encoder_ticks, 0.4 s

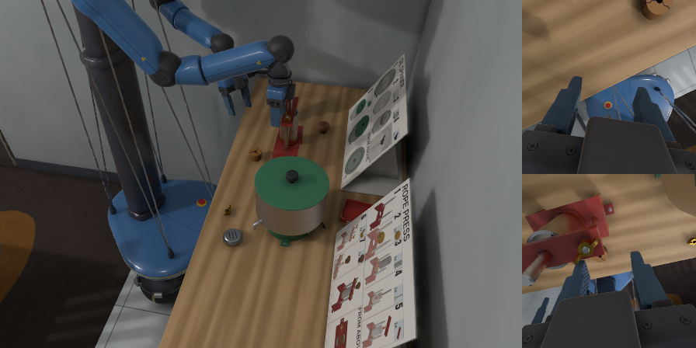R joints -30 26 82 -1 -108 14, 529 40 222, 0 -1 -100, 28 -96 1, 51. L joints -16 -31 119 0 -67 -1, 319 149 104, 33 -10 -94, -28 -96 0, 64. Torso joints 830. Base. Camera 1049 -928 1083, -36 60 -71, 86 51 0
1701,2349,2976,2040,821,2210,51,1870,1697,3399,2052,1282,2037,64,830,0,0,2048

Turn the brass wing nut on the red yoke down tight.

1706,2426,2849,2044,873,2226,52,1869,1698,3398,2052,1281,2038,64,830,0,0,2048
